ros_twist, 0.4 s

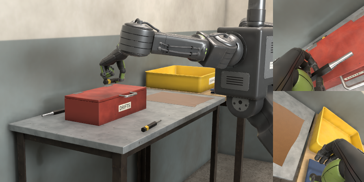R 376 -412 163, 0 1 -100, 100 0 0, 32, tips 15 23 124, 21 70 126, 4 70 125, -12 71 122, -27 73 109. L 427 318 140, -3 0 -100, -95 -30 3, 4, tips 17 -33 107, 18 -58 107, 7 -45 63, -10 -43 56, -22 -42 51. Base. Camera -638 1376 383, 66 -73 -18, -74 -67 1

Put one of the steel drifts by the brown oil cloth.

right_twist: {linear: {x: -0.004, y: 0.006, z: 0.004}, angular: {x: 0.00, y: 0.00, z: 0.00}}
right_gripper: {position: 0.032}
right_thumb: {thumb_x: 0.000, thumb_y: 0.000, thumb_z: 0.000}
right_index: {index_x: 0.000, index_y: 0.000, index_z: 0.000}
right_middle: {middle_x: 0.000, middle_y: 0.000, middle_z: 0.000}
right_ring: {ring_x: 0.000, ring_y: 0.000, ring_z: 0.000}
right_little: {little_x: 0.000, little_y: 0.000, little_z: 0.000}
left_twist: {linear: {x: -0.003, y: 0.008, z: 0.000}, angular: {x: 0.00, y: 0.00, z: 0.00}}
left_gripper: {position: 0.000}
left_thumb: {thumb_x: 0.000, thumb_y: 0.000, thumb_z: 0.000}
left_index: {index_x: 0.000, index_y: 0.000, index_z: 0.000}
left_middle: {middle_x: 0.000, middle_y: 0.000, middle_z: 0.000}
left_ring: {ring_x: 0.000, ring_y: 0.000, ring_z: 0.000}
left_little: {little_x: 0.000, little_y: 0.000, little_z: 0.000}
cmd_vel: {linear: {x: 0.008, y: -0.069}, angular: {z: -0.134}}
